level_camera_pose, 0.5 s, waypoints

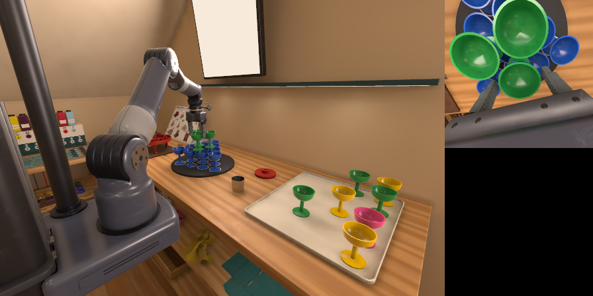R -141 255 1056, 1 100 0, 79 -1 -61, 84. Base. Camera 445, -1 30 95, 100 2 0
R465564514501600500579499439084 B500500500

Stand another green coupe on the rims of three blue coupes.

R472556506501600500579499438087
